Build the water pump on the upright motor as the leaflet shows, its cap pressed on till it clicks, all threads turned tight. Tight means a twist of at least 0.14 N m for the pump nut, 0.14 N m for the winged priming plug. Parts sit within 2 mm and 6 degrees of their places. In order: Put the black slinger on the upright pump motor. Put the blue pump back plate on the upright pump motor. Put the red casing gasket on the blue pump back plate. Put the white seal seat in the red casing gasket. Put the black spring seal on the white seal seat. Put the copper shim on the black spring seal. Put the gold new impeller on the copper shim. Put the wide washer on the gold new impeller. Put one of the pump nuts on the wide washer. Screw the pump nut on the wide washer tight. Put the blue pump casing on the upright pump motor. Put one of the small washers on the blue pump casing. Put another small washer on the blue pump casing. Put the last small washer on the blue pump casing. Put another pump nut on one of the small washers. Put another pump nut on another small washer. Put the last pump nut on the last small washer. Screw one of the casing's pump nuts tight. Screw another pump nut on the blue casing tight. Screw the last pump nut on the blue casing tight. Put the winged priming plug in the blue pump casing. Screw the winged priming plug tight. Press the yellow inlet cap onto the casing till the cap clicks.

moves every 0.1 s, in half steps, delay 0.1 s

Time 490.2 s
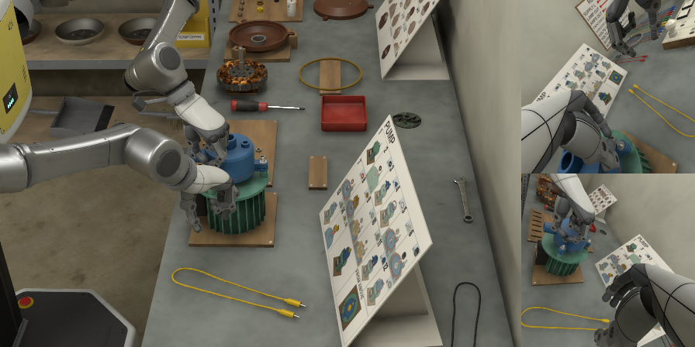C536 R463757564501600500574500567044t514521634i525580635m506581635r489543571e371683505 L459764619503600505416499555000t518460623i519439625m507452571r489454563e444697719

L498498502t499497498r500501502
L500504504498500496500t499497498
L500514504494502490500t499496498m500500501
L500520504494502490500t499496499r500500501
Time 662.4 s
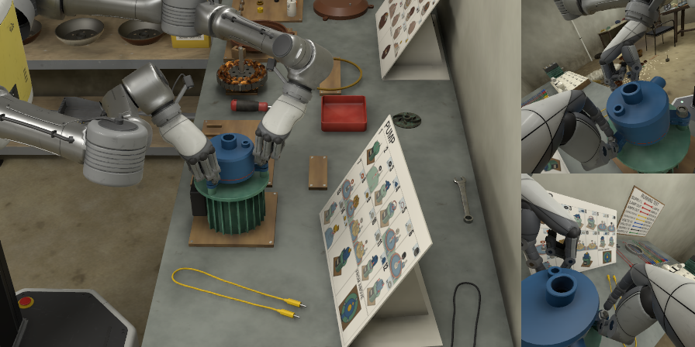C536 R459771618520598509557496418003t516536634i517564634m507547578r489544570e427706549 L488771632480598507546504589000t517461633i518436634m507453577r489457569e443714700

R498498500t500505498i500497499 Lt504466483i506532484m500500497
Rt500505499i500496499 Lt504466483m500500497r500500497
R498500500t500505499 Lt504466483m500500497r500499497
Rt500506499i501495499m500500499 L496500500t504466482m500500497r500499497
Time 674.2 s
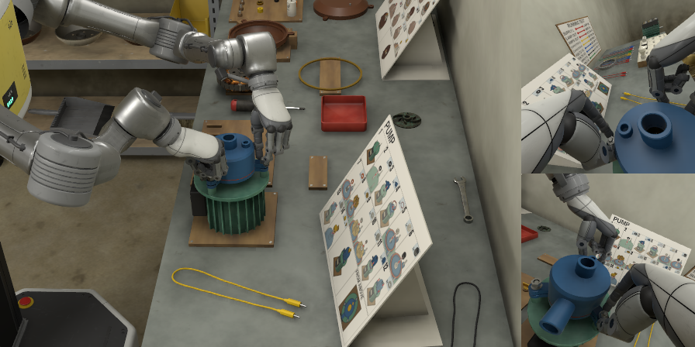C536 R460771618506598521599496488002t516537634i517563635m507547580r489543571e410699527 L488771633484598486449504586003t516464634i517436636m506453580r489456571e431747728

Rt501510498 Lt501490498i501508498m500500497r500500497
R498502502t501510498i501492498m500500498r500500498 L498502502t501490497i502509497m500500497
R498504502t501511497i502491497m500500498r500500498 L498504502t501490497i502511497m500500497r500499498
Rt501512496i502489496 Lt501489497i502512496r500499498
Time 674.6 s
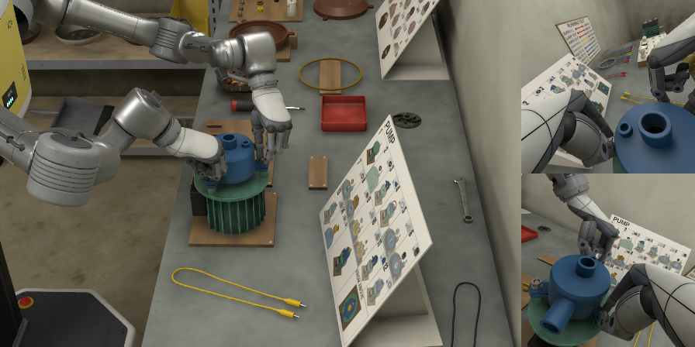C536 R459771618507598521599496488001t516538635i518563636m507547576r489544568e410699527 L488771633484598486449504586000t517461634i517436635m507452576r489456568e431747728

R498504502500502500500t501513496i502488496m500500498 L498504500500502500500t501488496i502513495m500500498
R498504502500508500500t501514495i502487495r500500499 L498504500500506500500t501487496i502514495
R498504502500512500500t501515495i502486495e512500512 L498504500500512500500t501486495i502515495r500500499
R498504502500514500500t501516494i502484494m500500499 L498504500500514500500t501485495i502516494
R498504502500516500500t501517494r500500499 L498504500500514500500t502484494i503517493m500500499
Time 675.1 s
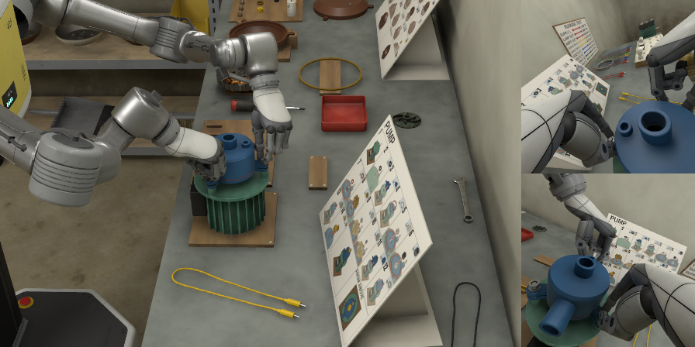C536 R459771618508598521598495482000t517539634i518562635m507547575r489544567e412699529 L488771633483598487454504589000t517461634i517437635m507452575r489455566e432746727

R498504502500516502500t501518494i502483494m500500499 L498504500500516500500t501483494i503518493r500500499
R498504502500516502500t501520493i503482493m500500499r500501499 L498502500500516500500t501482493i503519492m500500498
R498504502498516500500t502521492i504481492r500501499 L498502500498514500500t502481493i504520492
R496504502498518500500t502522492i504480492m500500499 L498502500498514500500t502480492i504521491r500500499
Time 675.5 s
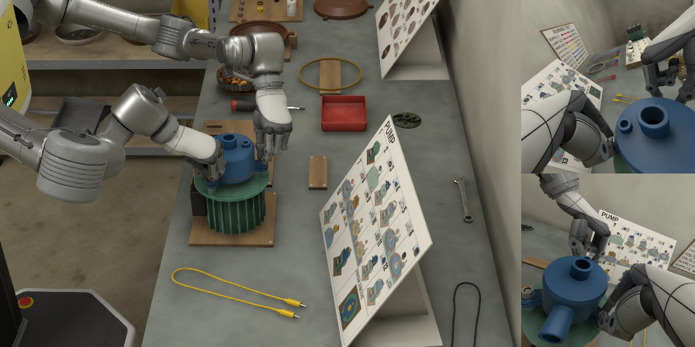C536 R459771618511598519595496470000t517538634i518562635m507547574r489545565e414700531 L488771633482598489464504593000t517460634i517437635m507452573r489455565e433744726

R498504504500518500500t502523491i503479491m500500499r500500499 L498502500500516500500t502478492i504522491
R498504504500516500500t502524491i501478490m500500499 L498502500500516500500t502477491i503523490m500500499
R498502504500516500500t502525490i501477489m500500499r500500499 L498502500500516500500t502476491i504524490
R498502504500516500500t503526490i500476489m500500499 L498502500500516500500t503475490i505525489m500500499r500499499
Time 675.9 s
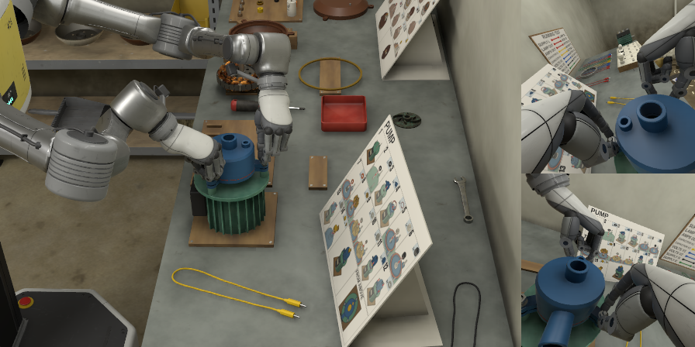C536 R459771618513597518591496459000t517539634i524561636m507547573r489545564e417702534 L488771633480598491474504597000t517460634i517437635m507452572r489455564e434742724

R500502506498516500500t503527489i498475488 L498502500500516500500t503474489i505526488m500500499
R498504504498514500500t504528488m500500499r500500499 L500502500500512500500t503473488i503527487
Rt504530487i505474487 L500502502500508500500t503472488i506528487m500500499r500500499
Rt504531487i505472487m500501499 L500502502t503471487i506529486
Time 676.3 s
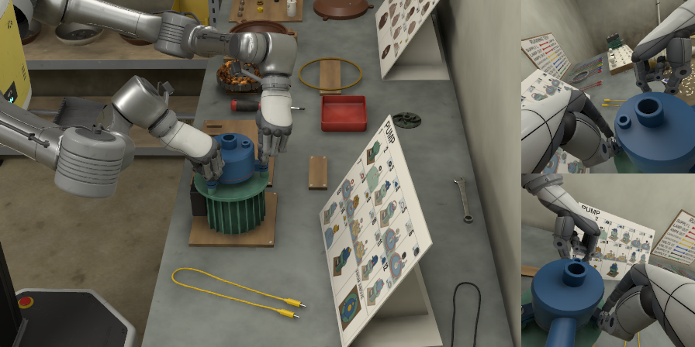C536 R459771618515597517587495451000t517538634i518562635m507547572r489545563e419703537 L488771633479598493482504598000t517460634i517437635m507452571r489454563e435741722

R498504500500502502500t504532486i505471486m500501499r500501499 Lt503470486i506530485m500500499
Rt504533485i505470485 Lt503469486i506531485m500500499r500500499
Rt505533484i506469484m500500499 Lt503468485i506532484
Rt505534484r500500499 Lt504468485i507533483m500500499
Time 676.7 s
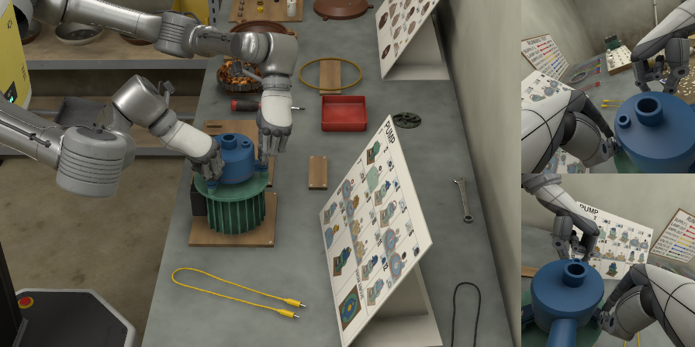C536 R459771619515598517587495451000t517539634i518562635m507548570r489546562e419703537 L487771633480598493483504598000t517460634i518437635m507452570r489455562e435741722

Rt505535483i506467482m500500499 Lt504466484i507534482m500500499
Rt503522492i503479491 Lt502479492i503522491
Rt501504499i501496499r500500501 Lt500496499i501504499m500500501
Rt500499500i501501500m500500501 Lt500501500i501500500m500500501
Li501500500
Ri500501500 Lt500501500i501500500
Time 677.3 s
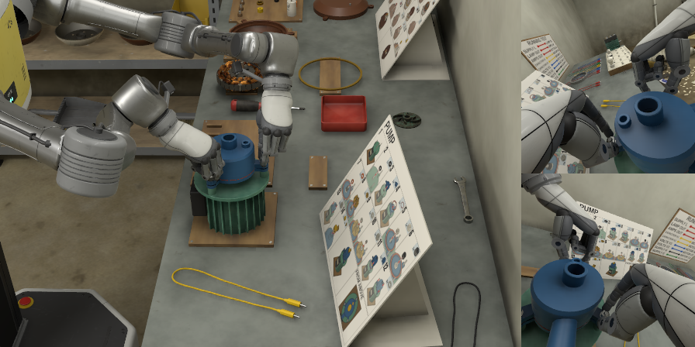C536 R459771619514598517587496451003t516537634i518564635m507548571r489546563e419703537 L488771633480598493483504598003t516462634i518435636m507452571r489455562e435741722

Rt500499500 Li500499500
Rt499496500i499504500 Lt499503499i499497499
Rt499494500i499505500m500500502r500499503 Li499496499
Ri498506500m500501504r500499505 Lt499503499
R498500500i498504500m500499507r500498506 Lt500502500
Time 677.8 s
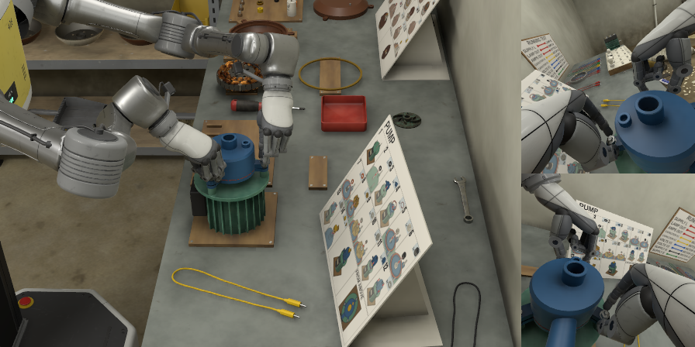C536 R459772618514598517587496451012t515531634i517570636m507549574r489545566e419703537 L488772633479598493483504599008t516466633i517431635m507452571r489455562e435741722

R498496500500494500500t500501500i499501500r500499505e498492494 L496498500500514500500i500501500
R498494500500480500500i500498500m500500502e486486482 L498494498500552500500i500502500
R498492500500472500500m500500502r500500502 L498492496500570500500t500501501m500500502r500501503
R498496498500482500500 L498492496500546500500i500502500
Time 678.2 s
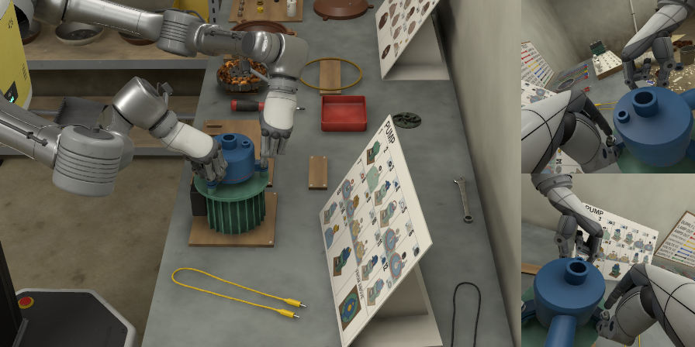C536 R459771618512598518593496463010t516532634i516569636m507548578r489544571e417701534 L488771633478598500517504599009t516467634i517432635m507452571r489455563e439734713

L496494498500516500500i500500501m500499504r500501505
Rm500500502 L496496504m500499504r500501505
Li499500500m500500502r500501505
Lm500500502
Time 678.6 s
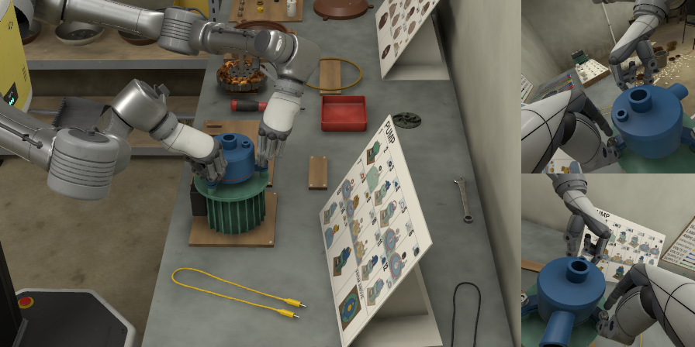C536 R459771618512598518593496463010t516532634i517569636m507547580r489544571e416701534 L488771633478598500519504598010t516468634i517432635m507451575r489457570e439732711

Lm500500502r500500502
L498500500
L498500502m500500502
R498498502
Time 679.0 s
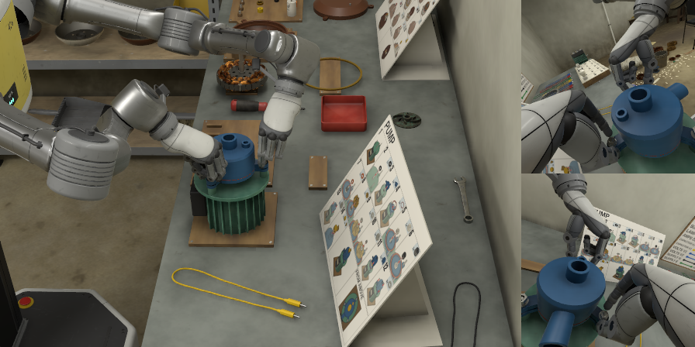C536 R459771618512598518593496463010t516532634i517569636m507547581r489544571e416701533 L488771632478598501519504598010t516468634i516432635m507452577r489456571e439732710

Lm500500502
Lm499501501
L498496502m499501501
R498486502 L498484502m500501501
R498472502 L496468502m500501501
R498452502 L496448502
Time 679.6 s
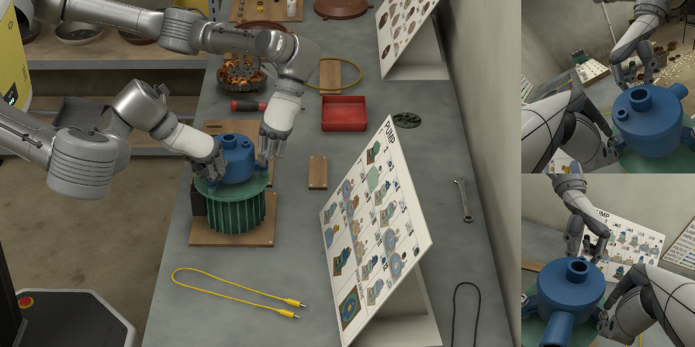C536 R459769618511598518593496463009t516532634i517569636m507547581r489544571e416699533 L488769633478598501519504598009t516468634i516432635m507453579r489456571e440731711

R498438502e496452500 L496434502
R496430502e494444500 L496426502
R498430498500498500500 L492428504500498500500
R500444476498486502500 L484448512500480498500
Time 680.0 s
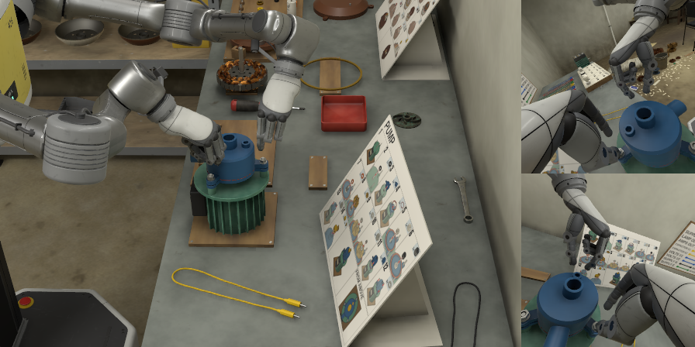C536 R459757618512598518593496463009t516532634i517569636m507547581r489544571e414689532 L488756633478598501519504598009t516468634i516432635m507453580r489456571e441724712

R503460450494470502500 L472470522502456498500
R505480426492460504500 L460490529502440498500
R505492412492456504500 L452498531500434498500
R505500416492456502500 L450500531500432498500
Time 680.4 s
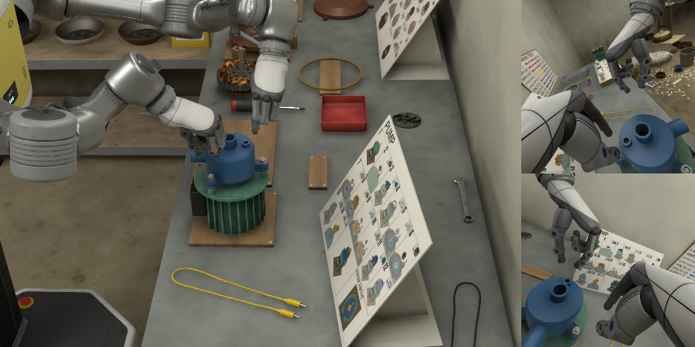C536 R460750604504599516599497489009t516532634i517569636m507547581r489544571e397683518 L481750638482598494480502598009t516468634i516432635m507453580r489456571e437732730

R503504430492456500500e425484457 L453502533500430498500
R505510434492454500500e435484467 L453502533500430498500
R505514432492454500500e444484475 L453502533500432498500
R503514424490452500500 L454500529502432500500
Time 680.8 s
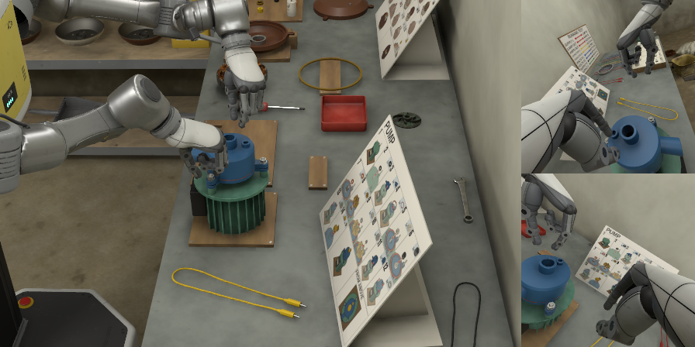C536 R461752590500599511598498518009t516532634i517569636m507547581r489544571e382679510 L473750643488598487440503580009t516468634i516432635m507453580r489456571e430740744

R503516418490450498500 L456502527504432500500
R505516416490450498500 L462506525504432500500
R505516416490452496500 L468510519504432500500
R503510434492460496500 L474524514506430502500e507514464
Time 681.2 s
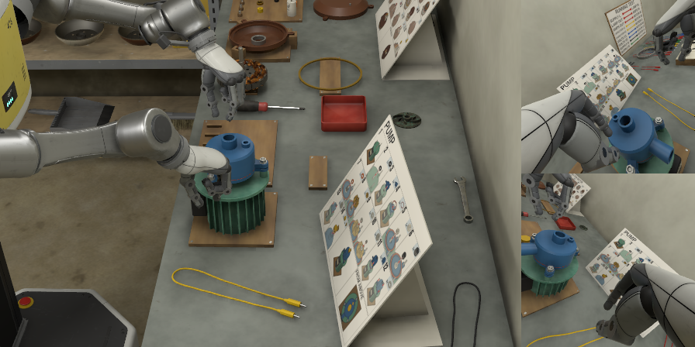C536 R462755573498600504585499552009t516533634i517569636m507547581r489544571e374675507 L465751648496599484409503541009t516468634i516432635m507453580r489456571e428746742

R501506456494470496500 L478540512506430502500e516490472
R498504478496484498500 L484550508506432502500e524468476
R498500494498494500500 L492550506506432502500e530458470
L498544504506440502500e529460464
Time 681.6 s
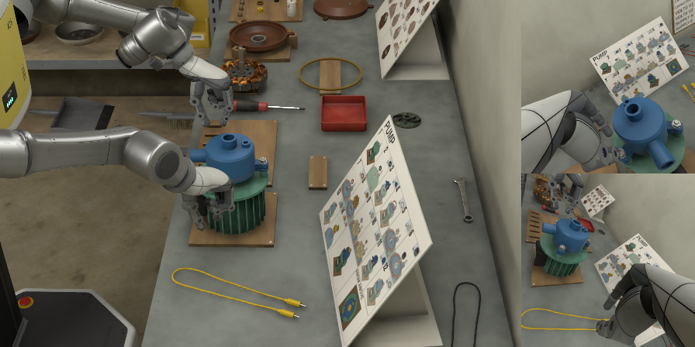C536 R463757564500600501575499566009t516532634i517569636m507547581r489544571e372674507 L461761650503599486401501486009t516468634i516432635m507453580r489456571e432742737

L500534502504454502500e525462468
L500520502502472502500e516474480
hold
hold
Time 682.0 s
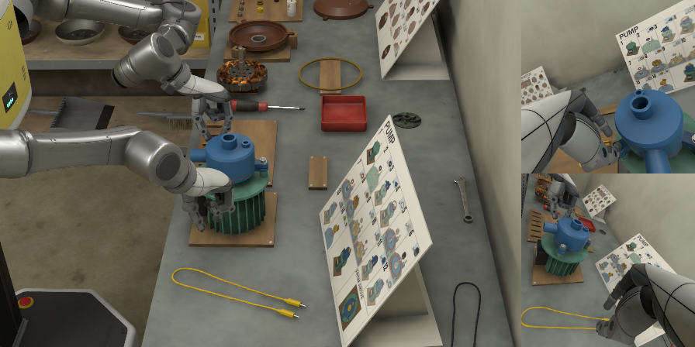C536 R463757564500600500575500567009t516532634i517569636m507547581r489544571e372674507 L461766650505599488407501464009t516468634i516432635m507453580r489456571e435737733

hold
hold
R498498502
hold
R498496504
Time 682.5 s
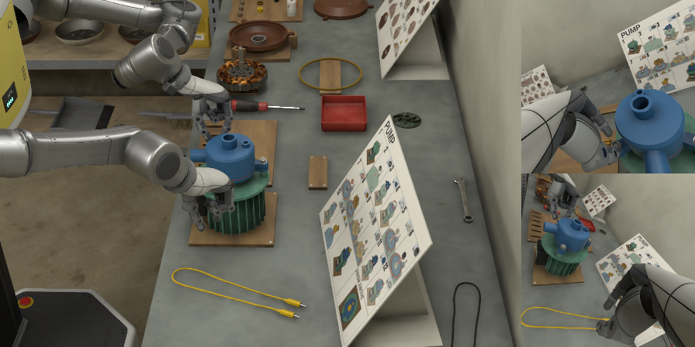C536 R463757564500600500575500567009t516532634i517569636m507547581r489544571e372674507 L461766650505599489407501464009t516468634i516432635m507453580r489456571e435737733

hold
hold
hold
L496514502500498500500t500499500e504488502
L496528502t501493498i501506498m500500499e504484506
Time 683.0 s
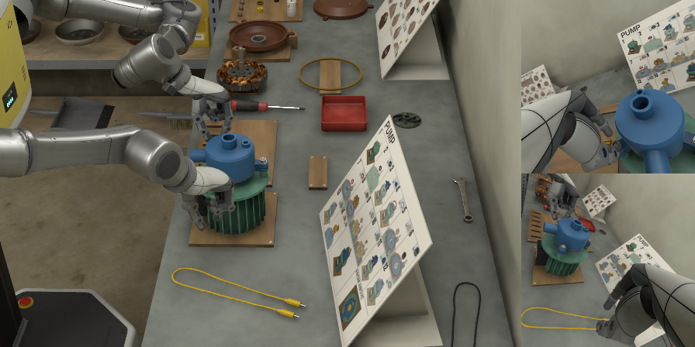C536 R463757564500600500575500567009t516532634i517569636m507547581r489544571e372674507 L461767650505599489407501463009t516467634i516432635m507453580r489456571e435736733

L496520502t500499500i500501500m500500501e504486504
Lt500497501i500503501m500500501
Lt500498500i500502500m500500501
L498498502t502480493i503519493m500500497r500500498
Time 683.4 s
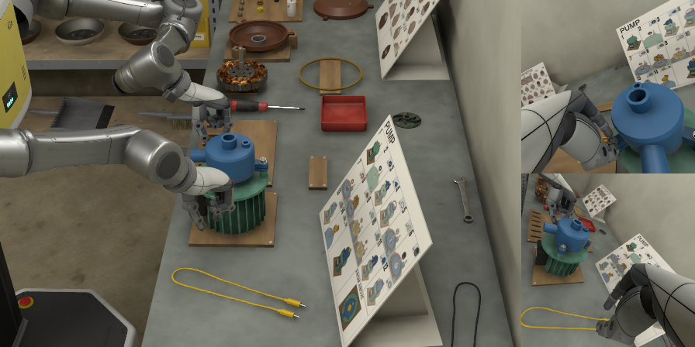C536 R463757564500600500575500567009t516532634i517569636m507547581r489544571e372675507 L461770650505599489407501463004t516464635i517434636m507453580r489456571e436734734

Lt504467485i506531485r500500497
L498498502500504500500t502476490i504524489m500500496
L500498502500526500500t501483494i503518493m500500497r500500497e505456532
L500498502500552500500t501483494m500500497r500500497
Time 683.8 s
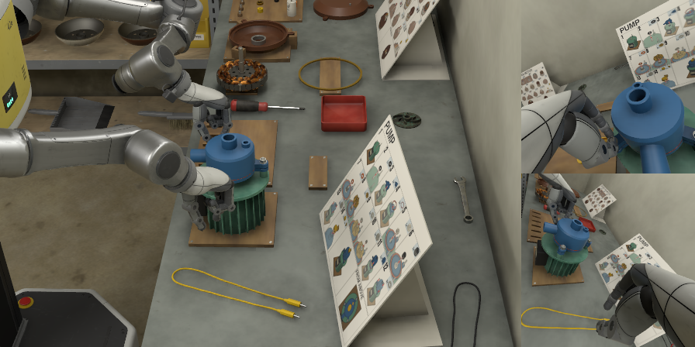C536 R463757564500600500575500567009t516532634i517569636m507547581r489544571e372674507 L461770650505599489406501466000t517460633i524438635m507453577r489456568e436731736

L500496502500566502500t502483494m500500497r500500497
L500498502500564502500t501487496i501512496
L500498504498538500500t500496499i502505499m500500501r500500501
L498498504498506498500t500500499i503500500r500500502
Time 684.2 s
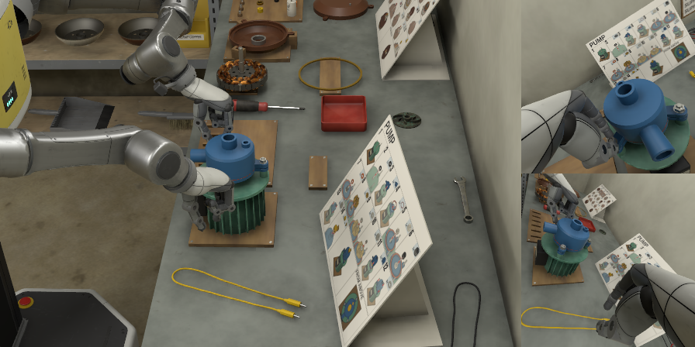C536 R463757564500600500575500566009t516532634i517569636m507547581r489544571e372674507 L461770650499599489400500508000t517461634i518437635m507453574r489456565e434725748

L496498502498460500500t500500499
L494500500498420500500t500501500i501500500e523520424
L494500498500400500500i501500499e538474401
L494498498502398500500e542432395
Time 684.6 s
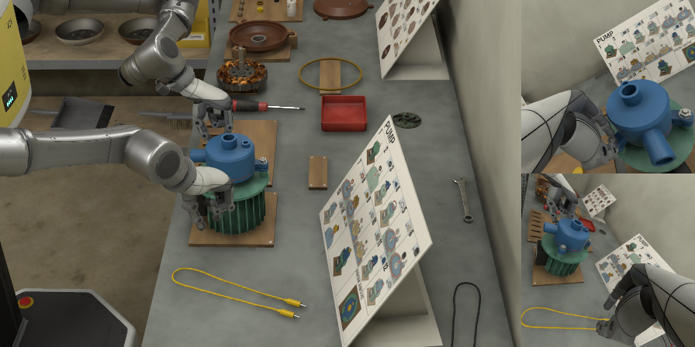C536 R463757564500600500575500566009t516532634i517569636m507547581r489544571e372675507 L461770650504599488407499463003t516463634i520435635m507453575r489456567e438726735

L496496500502398500500e538400393
L496496500502404500500i496496501m500500505r500500505e528392402
L496494502504440500500t500494499i496502499r500500504e515422436
L496492502502486500500t502479492i500518493m500500501r500500501e506446474
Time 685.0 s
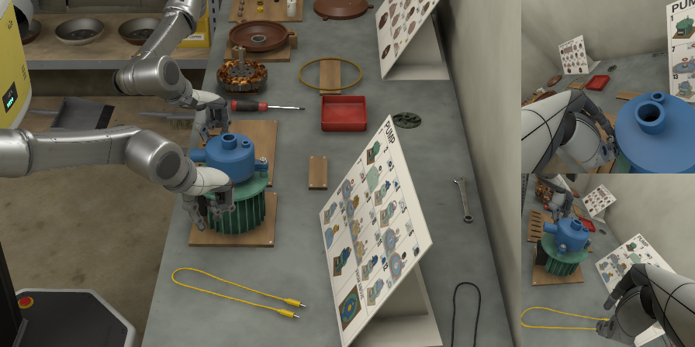C536 R463757564500600500575500567009t516532634i517569636m507547581r489544571e372674507 L461770650511599492444500417004t516463634i519433635m507453578r489457569e444707718

L500496506502538500500t504467485i505532485m500500496r500500497e500424512
L502496508500580500500t504467483i506532484e493422546
Re508498504 L502496506500600502500t504468484i506529485m500500497r500500497e487460582
L502496506500602502500t503470485i505527487m500500497r500500497
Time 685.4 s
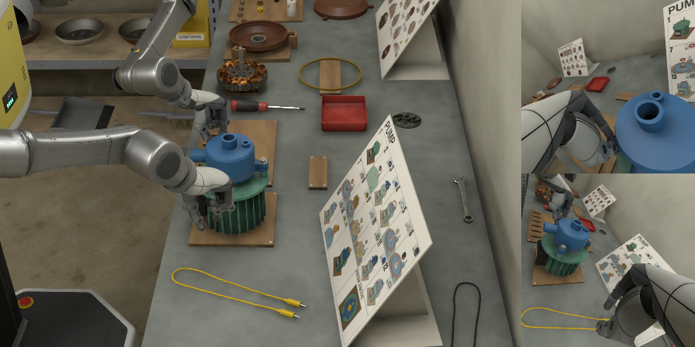C536 R463757564500600500575500567009t516532634i517569636m507547581r489544571e372674507 L461770650508599491419501441000t517459633i518437634m507453576r489457568e443695727

L502496504498602500500t503472487i505525489m500500497r500499497
L502496504498596498500t502479492i503518493r500500498e472490596
L500496502498560498500t500493498i501506498m500500501r500500501
L500496502498516500500t500500499i500500499m500500502
